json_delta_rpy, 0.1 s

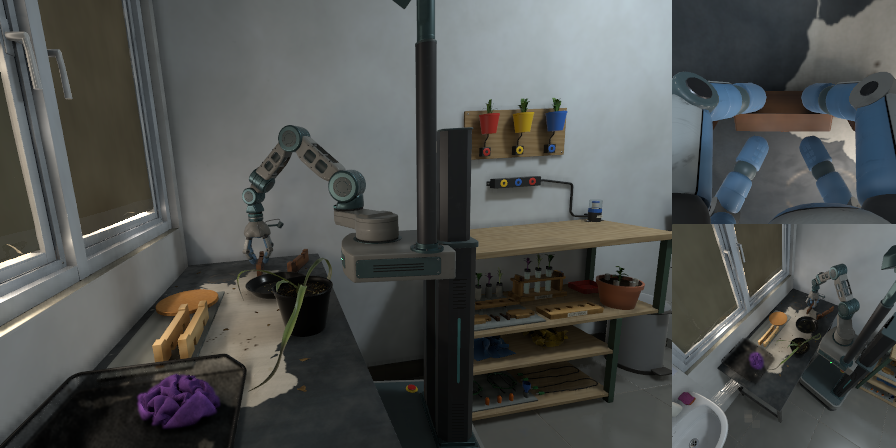R 525 -272 52, 0 0 -100, 57 82 0, 48, tips 0 -33 157, 33 0 157, 0 33 157, -33 0 157. Base. Camera 161 1067 424, 3 -98 -18, -100 -2 -5

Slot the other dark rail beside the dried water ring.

{"arm": {"position": {"x": 0.0, "y": -0.8, "z": -2.3}}}
